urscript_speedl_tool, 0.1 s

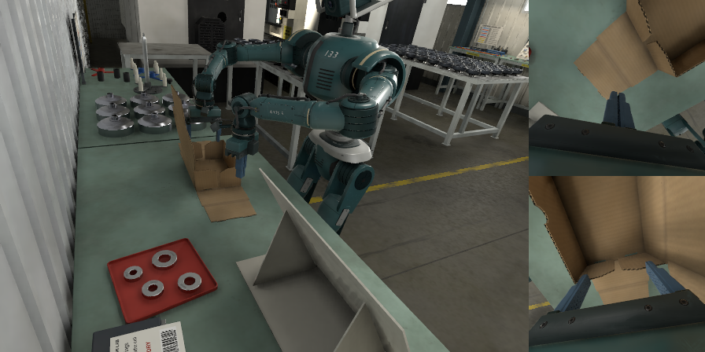R -183 512 1159, -2 100 -2, -93 -3 -38, 98. L -28 487 872, -1 100 0, 46 1 89, 1. Base. Camera 1454, 4 49 87, 100 -9 0

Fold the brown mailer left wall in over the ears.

speedl(in_tool([0.000, 0.000, 0.000, 0.00, 0.00, 0.00]), a=5) # right
rq_move(27) # right
speedl(in_tool([-0.044, -0.122, 0.027, 0.00, -0.01, -1.43]), a=5) # left
rq_move(255) # left
set_base([0.000, 0.000, 0.00])
